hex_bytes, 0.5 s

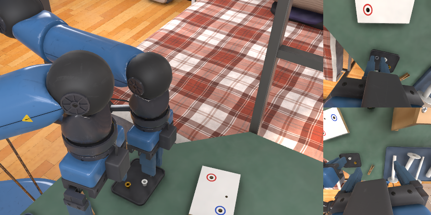R -92 474 325, 0 100 0, -37 0 -93, 94. L -21 571 471, 0 100 0, -45 0 -89, 17. Camera 1313, 0 66 75, 100 0 0

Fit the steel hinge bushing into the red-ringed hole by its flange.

8008008008008008000008057FE8D4800800800D11
